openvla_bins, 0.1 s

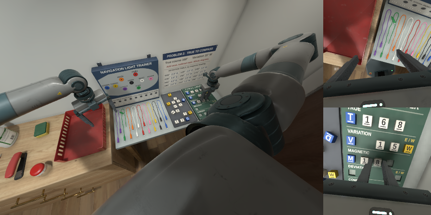R 361 -74 920, 0 58 81, 95 -24 18, 33. L -327 53 611, 0 58 81, 74 -55 39, 128. Base. Camera 750, 0 -58 -81

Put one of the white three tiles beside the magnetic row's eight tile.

114 128 126 128 127 127 65 128 128 128 128 128 128 255 128 128 128
